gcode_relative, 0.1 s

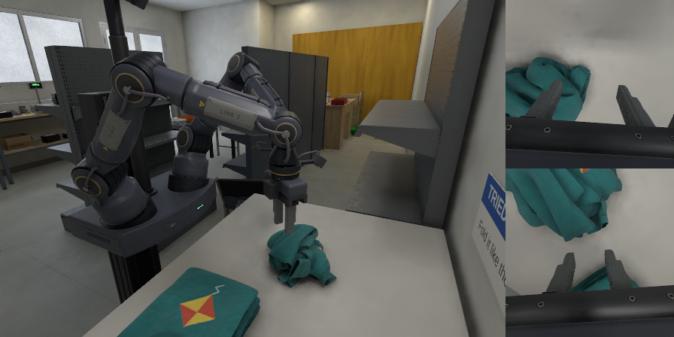R 568 -106 966, -1 0 -100, 79 -61 -1, 38. L 488 94 937, 0 0 -100, 0 100 0, 72. Base. Camera 770 -631 1302, -44 83 -33, 89 46 -3

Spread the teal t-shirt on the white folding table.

T1 G91 G1 X8.9 Y0.3 Z-4.5 A-0.2 B-0.2 C2.2 S38.1
T2 G91 G1 X6.3 Y-4.0 Z-5.6
